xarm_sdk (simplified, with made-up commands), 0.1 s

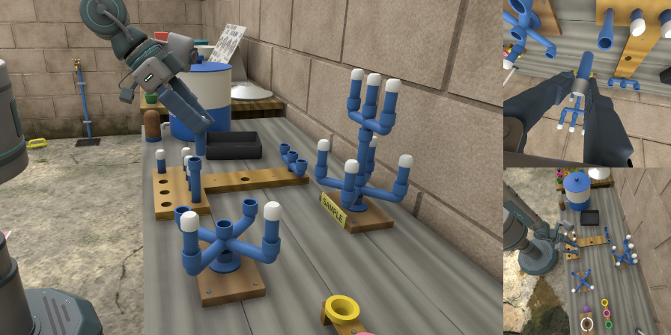R 436 -502 199, 52 -40 -75, 61 79 0, 22. Camera 100 -1097 401, 56 73 -40, 80 -60 2
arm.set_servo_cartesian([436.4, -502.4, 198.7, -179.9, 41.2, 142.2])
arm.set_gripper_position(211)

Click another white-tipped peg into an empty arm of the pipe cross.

arm.set_servo_cartesian([442.7, -560.8, 198.9, -180.0, 41.1, 141.1])
arm.set_gripper_position(0)
